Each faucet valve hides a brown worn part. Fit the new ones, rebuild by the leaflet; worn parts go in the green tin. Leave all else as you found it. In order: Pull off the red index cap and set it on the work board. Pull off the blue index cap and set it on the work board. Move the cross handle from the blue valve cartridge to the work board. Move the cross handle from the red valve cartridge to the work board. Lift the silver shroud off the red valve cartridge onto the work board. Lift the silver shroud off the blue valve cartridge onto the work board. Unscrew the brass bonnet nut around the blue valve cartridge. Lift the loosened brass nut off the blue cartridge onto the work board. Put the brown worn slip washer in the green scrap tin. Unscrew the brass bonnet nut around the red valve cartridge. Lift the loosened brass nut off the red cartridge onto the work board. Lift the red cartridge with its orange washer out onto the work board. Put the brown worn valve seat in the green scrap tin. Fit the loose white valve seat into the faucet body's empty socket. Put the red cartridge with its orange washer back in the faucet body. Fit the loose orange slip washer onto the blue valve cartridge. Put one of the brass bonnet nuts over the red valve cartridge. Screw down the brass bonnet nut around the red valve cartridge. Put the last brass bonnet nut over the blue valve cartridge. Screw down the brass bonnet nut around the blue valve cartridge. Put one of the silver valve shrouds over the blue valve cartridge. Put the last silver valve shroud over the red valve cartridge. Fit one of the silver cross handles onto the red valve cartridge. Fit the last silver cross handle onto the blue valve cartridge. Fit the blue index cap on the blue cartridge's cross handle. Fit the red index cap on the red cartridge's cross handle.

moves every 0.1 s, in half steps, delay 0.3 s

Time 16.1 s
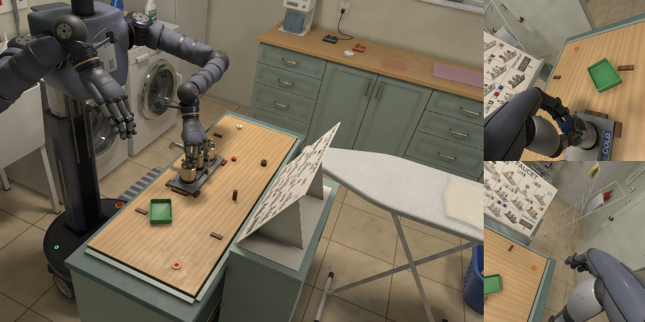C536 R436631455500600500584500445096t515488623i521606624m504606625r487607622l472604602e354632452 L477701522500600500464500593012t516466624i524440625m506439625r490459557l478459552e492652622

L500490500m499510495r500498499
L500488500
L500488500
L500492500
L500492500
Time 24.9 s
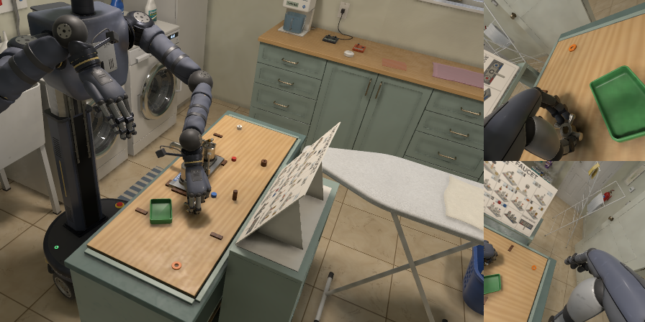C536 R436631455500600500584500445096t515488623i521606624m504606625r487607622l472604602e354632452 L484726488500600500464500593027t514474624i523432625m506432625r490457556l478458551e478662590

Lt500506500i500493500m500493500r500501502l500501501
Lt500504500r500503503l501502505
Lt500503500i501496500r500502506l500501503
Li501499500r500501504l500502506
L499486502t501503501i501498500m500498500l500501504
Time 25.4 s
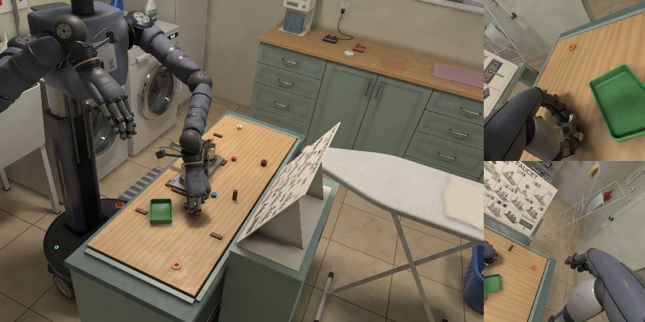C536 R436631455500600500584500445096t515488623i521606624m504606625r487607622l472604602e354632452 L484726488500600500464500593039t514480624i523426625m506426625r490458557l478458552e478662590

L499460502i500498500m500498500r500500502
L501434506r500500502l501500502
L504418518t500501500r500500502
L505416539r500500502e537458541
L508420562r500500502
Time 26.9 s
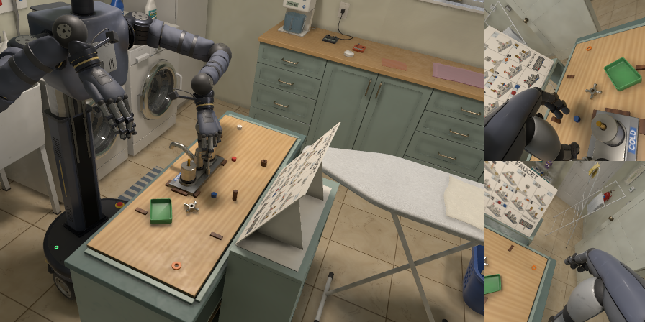C536 R436631455500600500584500445096t515488623i521606624m504606625r487607622l472604602e354632452 L489691527500600499464501593048t515485625i524422625m506422625r490460566l479461559e494646629

L512518583
L507536553
L502548524
L501556506
L502552501
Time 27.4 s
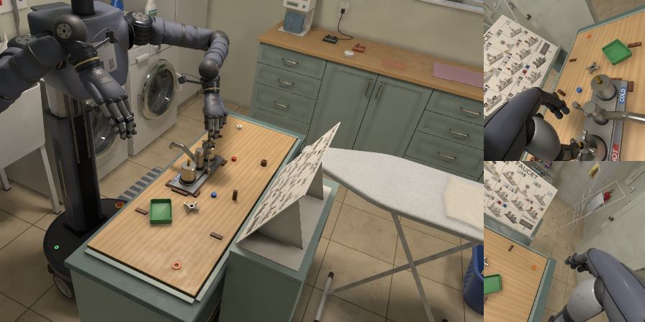C536 R436631455500600500584500445096t515488623i521606624m504606625r487607622l472604602e354632452 L492691554500600500464501593048t515485625i524422625m506422625r490460566l479461559e488643658

L500538500
L500522500
hold
hold
Lt500495500i500504500m500505500
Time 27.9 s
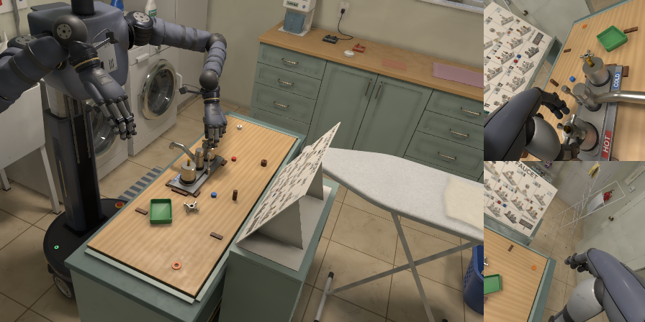C536 R436631455500600500584500445096t515488623i521606624m504606625r487607622l472604602e354632452 L492703556500600500464500593048t515485625i524422625m506422625r490460566l479461559e487647659

Lt500488500i500512500m500512500
Lt500488500i500512500m500512500
Lt500488500i500512500m500512500
Lt500499499i500500499m500501499
Lt501495498i500502499m499502498r500500498l500500498
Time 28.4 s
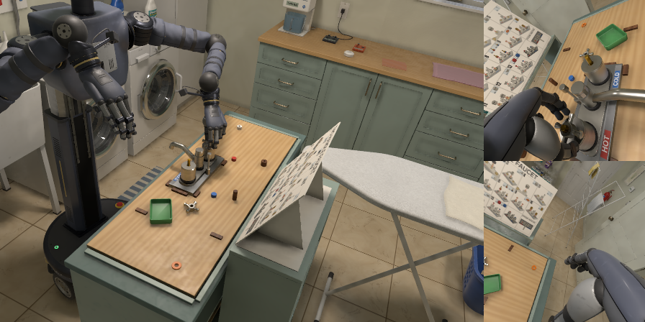C536 R436631455500600500584500445096t515488623i521606624m504606625r487607622l472604602e354632452 L492704556500600500464500593033t515477625i524429626m506430626r490460566l479461559e487648659

Lt501491497i499503498m499503497r500500497
Ll501500497
Lt500490498i499507499m500507498r500500497
Lt500492498i500506499m500505499r500500497l501499498
Lt500494499i500505499r500500497l500500498
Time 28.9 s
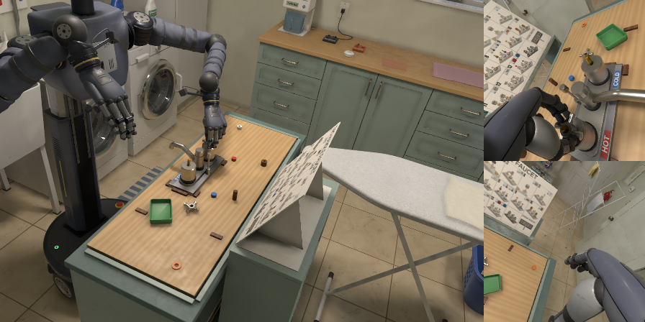C536 R436631455500600500584500445096t515488623i521606624m504606625r487607622l472604602e354632452 L492704556500600500464500593027t515473624i523431625m506432625r490460564l479461558e487648659

Lm499503499r500500497l500500498
Ll500500498
L499496502r500499498l500499498
L499478502
L500460503
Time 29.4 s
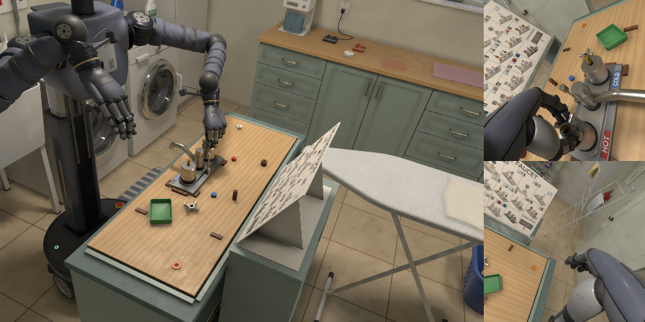C536 R436631455500600500584500445096t515488623i521606624m504606625r487607622l472604602e354632452 L492704556500600500464500593027t515474624i523432625m506433625r490460560l479460554e487648659

L502448507m500504499r499499498l500499499
L503448515e499470517
L509466537t500492498i500506499l500499499
L515490559t500493498i500504499r500498499
L520518576
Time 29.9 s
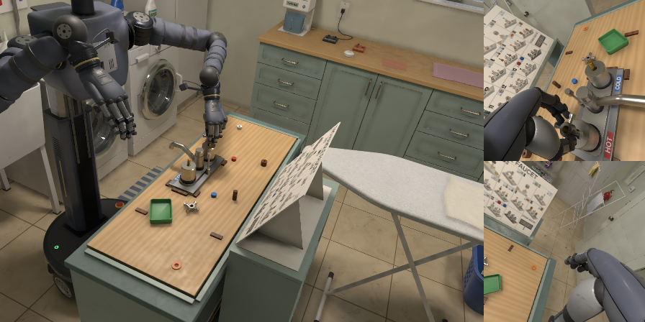C536 R436631455500600500584500445096t515488623i521606624m504606625r487607622l472604602e354632452 L493696557500600500464500593026t515474624i523432625m506433625r490459557l478459552e487644661

L522542583t501493498
L520564579
L517578566
L513588548
L508592532
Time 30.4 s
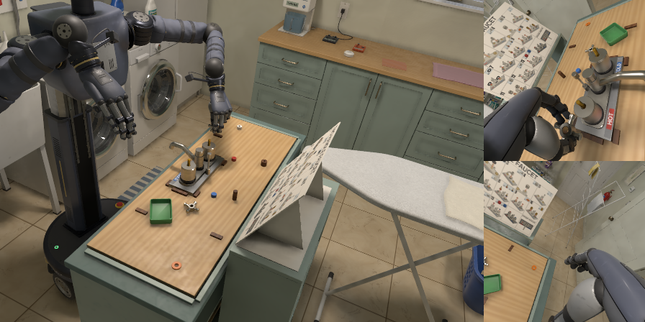C536 R436631455500600500584500445096t515488623i521606624m504606625r487607622l472604602e354632452 L497699574500600500464500593026t514474624i523433625m507433625r490457556l478458551e478641677

L505580516
L502562507t502491499
L500540503t502490498i500505499m499504499
L497526500t501494499i500503500m500502499
L498514499t500498500i500501500m500501500
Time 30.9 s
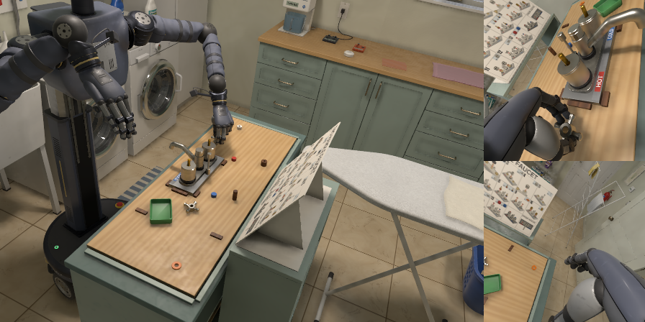C536 R436631455500600500584500445096t515488623i521606624m504606625r487607622l472604602e354632452 L500721584500600500464500593026t514474624i523433625m507433625r490457556l478458551e476645680

Lt499501500i500499500m500499500
Lt500502500i500498500m500498500
Lt500503500i500497500m500497500
Lt500504500i500496500m500496500
Lt500505500i500495500m500493500r500502503l500502503
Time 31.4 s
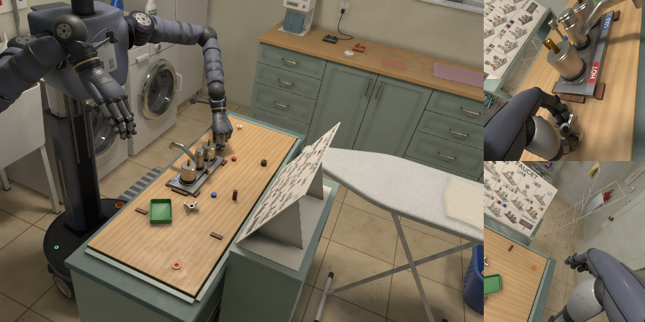C536 R436631455500600500584500445096t515488623i521606624m504606625r487607622l472604602e354632452 L500726584500600500464500593028t515475624i523432625m507432625r490457556l478458551e476647679

Lm500495500r500503504l500501503
Lr500502506l501502505
L500496500t500503500i500497500m499498500l500500503
L500476500t501511500i500489500m499490500l500500503
L498448499t501512500i500488500m500488500r500500502l500500502e498476509
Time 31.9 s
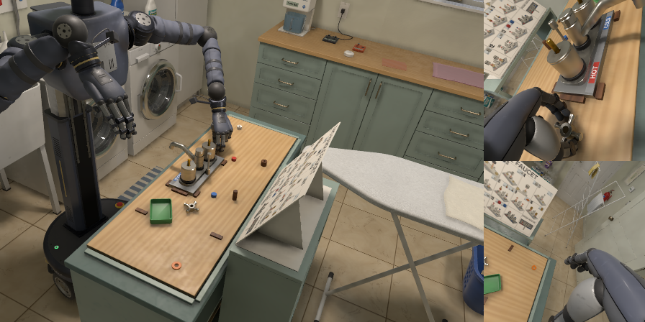C536 R436631455500600500584500445096t515488623i521606624m504606625r487607622l472604602e354632452 L500726584500600500464500593040t514480624i523426625m507425625r490459559l478460554e476647679

L496422492r500500502e500466510
L495408481r500500502
L491408463t500502500m500499500r500500502l501500501
L486416446
L481430430
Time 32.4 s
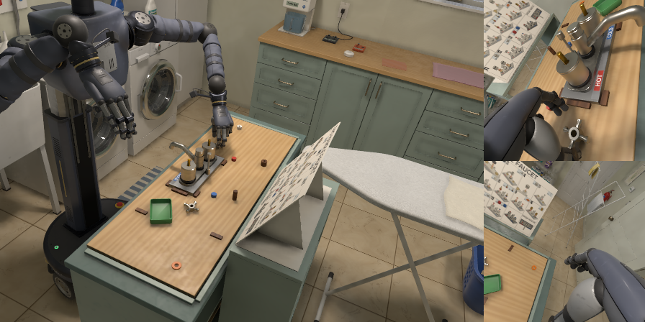C536 R436631455500600500584500445096t515488623i521606624m504606625r487607622l472604602e354632452 L499714583500600500464500593065t515493624i523413625m507413625r490460564l478460558e476641681

L478448417l500501501
L476474416
L480498424
L485526451
L493546477
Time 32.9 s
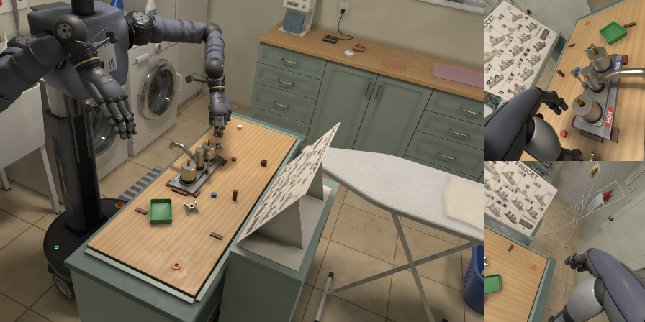C536 R436631455500600500584500445096t515488623i521606624m504606625r487607622l472604602e354632452 L495695566500600500464500593066t515494624i523413625m507413625r490460566l479461560e485642667

L498556493e500520490
L498554499t500495500i500504500m500504500e498518496
L499542502t500488500i500512500m500512500e497514500
L500526500t500488500m500512500
L500514500t500489500i500511500m500511500
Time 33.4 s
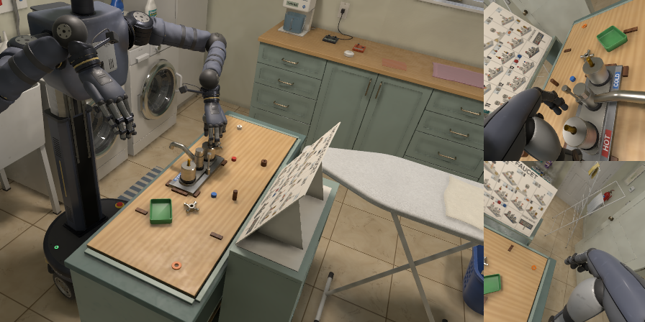C536 R436631455500600500584500445096t515488623i521606624m504606625r487607622l472604602e354632452 L492703556500600500464500593066t515494624i523413625m507413625r490460566l479461560e487647659

Lt500497500i500500499m500500499l500500499
Lt500490499i500502500m500502499r500500498l501499498
Lt501483497i499505499m500505498r500500497l501500497
Lt501484497m500507498r500500497l501499497
Lt501483497i499510499m499510498r500500497
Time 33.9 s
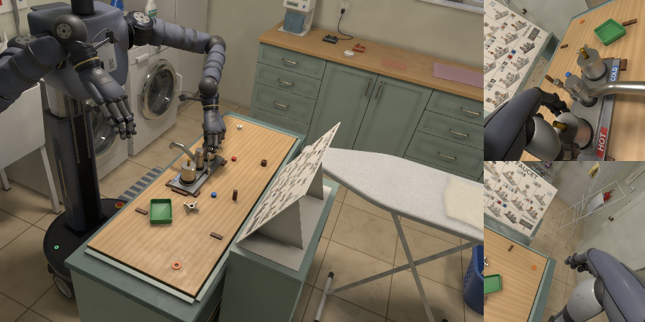C536 R436631455500600500584500445096t515488623i521606624m504606625r487607622l472604602e354632452 L492710556500600500464500593048t515485625i524423625m507423625r490460566l478461559e487650659

L500498500m499511498r500500497l501500498
L500482500r500500497l500500498
L502460501t501483497m500510498r500500497l500500498
L500430500
L500412500r500499497l500499498
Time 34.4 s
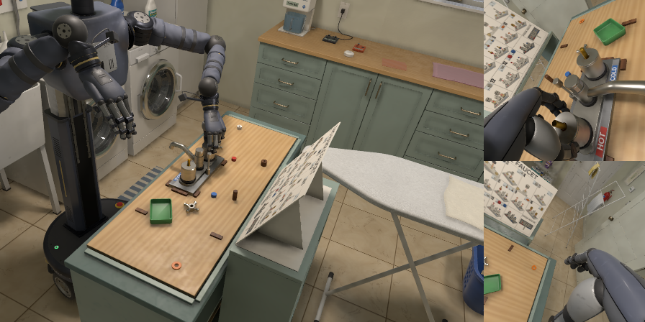C536 R436631455500600500584500445096t515488623i521606624m504606625r487607622l472604602e354632452 L492709557500600500464500593045t515483624i524423626m506423625r490460561l479460555e487650659

L500408500
L501418498
L513442493r499499499l500499498
L529470485e509482482
L551502474
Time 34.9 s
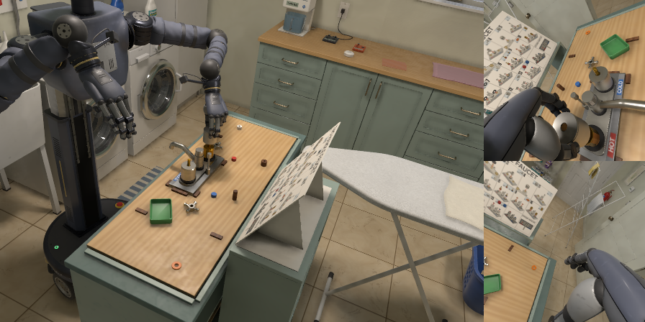C536 R436631455500600500584500445096t515488623i521606624m504606625r487607622l472604602e354632452 L492688557500600500464500593045t515483624i524424626m506423625r490459557l479459552e488642660

L567528466r500498499
L574548463
L574556463
L571564464
L566570467
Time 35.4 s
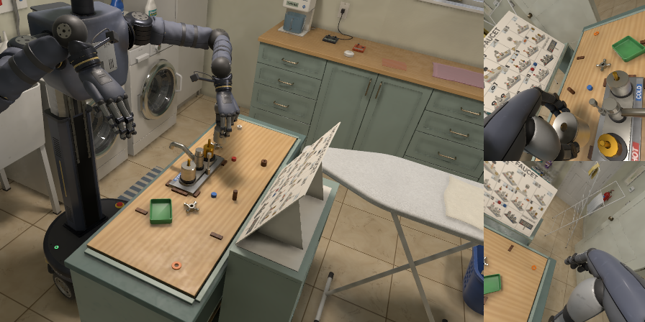C536 R436631455500600500584500445096t515488623i521606624m504606625r487607622l472604602e354632452 L504688551500600500464499593045t515483624i524424626m506423625r490457556l478458551e490641654

L558576471
L548580477e499530459
L529572485e498526470
L513558493e496522482
L503542500
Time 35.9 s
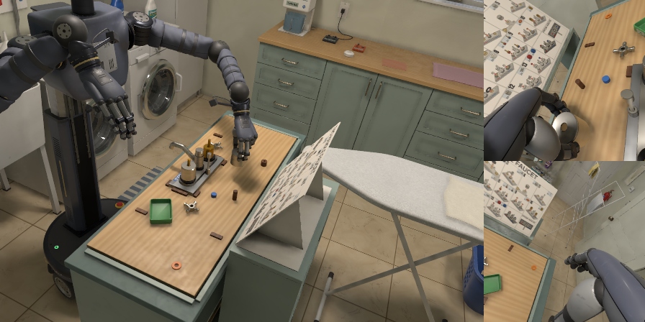C536 R436631455500600500584500445096t515488623i521606624m504606625r487607622l472604602e354632452 L522709541499600501464499593045t515483624i524424626m506423625r490457556l478458551e492650640

L500524500t500487498i499507499m500507498
L499512502t500496500i500502500m500502500
L500506500t500501500i500499500m500499500
Lt500502500i500498500m500498500
Lt500502500i500496500m500496500
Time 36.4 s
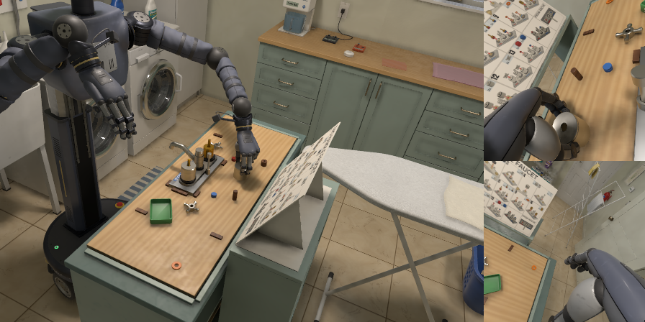C536 R436631455500600500584500445096t515488623i521606624m504606625r487607622l472604602e354632452 L524719540500600500464500593046t515484624i524423626m506423625r490457556l478458551e491654637

Lt500503500i500495500m500495500
Lt500506500i500494500m500494500r500502504l500501504
Lt500504500r500501503l500501503
Lr500502507l501502506
L499494502t500503500i500497500m500497500r500501504l500500503
L500474500r500500504l500500503
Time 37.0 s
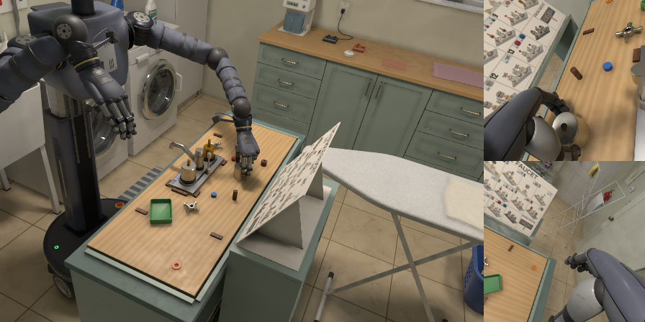C536 R436631455500600500584500445096t515488623i521606624m504606625r487607622l472604602e354632452 L524719540500600500464500593059t515490625i524417626m506416626r490458558l478459553e491654637

L498450499r500500502l500500502
L482438494r500500502
L464436487r500500502
L440440476r500500502l501500501
L420448469r500501501
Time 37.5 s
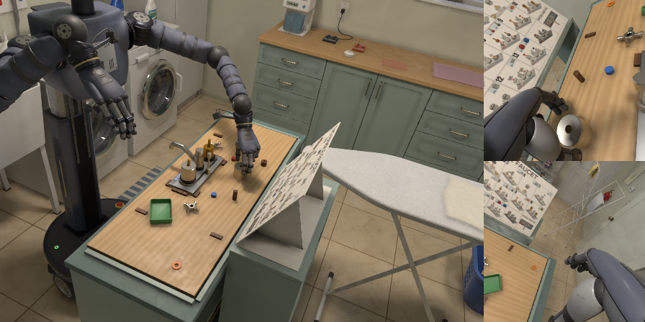C536 R436631455500600500584500445096t515488623i521606624m504606625r487607622l472604602e354632452 L524712540500600500464500593065t515493625i524413626m506413626r490459564l478460558e492651638

L409458465e505486484
L405466462l500501501e505486474
L404476461
L403484463
L403496463
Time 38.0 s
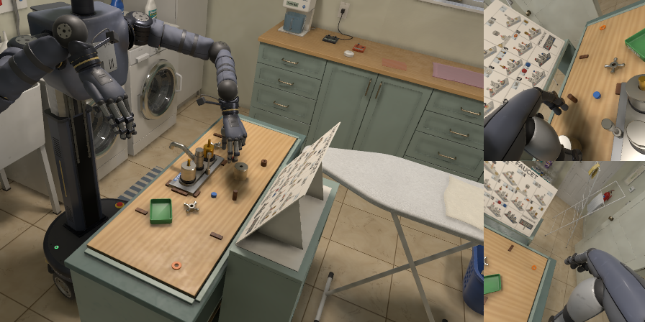C536 R436631455500600500584500445096t515488623i521606624m504606625r487607622l472604602e354632452 L508699534500600500464500593066t515494625i524413626m506413626r490460566l479460559e493648637

L409506465
L432524473
L459540484
L482552494e493524489
L496556499t500496500i500503500m500504500e494522498
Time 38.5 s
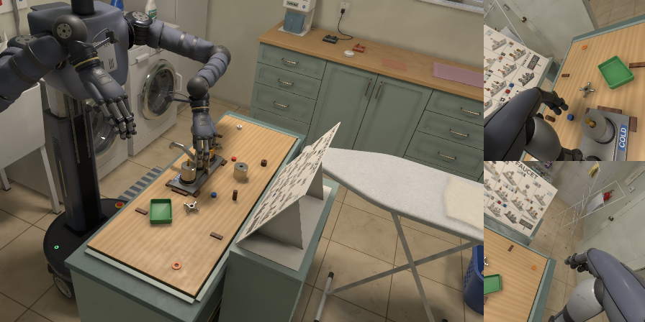C536 R436631455500600500584500445096t515488623i521606624m504606625r487607622l472604602e354632452 L480696523500600500464500593066t515494625i524413626m506413626r490460566l479461560e492650624

L500544500t500488500i500511500m500512500
L500528500m500512500
L500512500t500489500i500511500m500511500
L500506500t500503500m500501500
Lt500496499i500503499m500503499
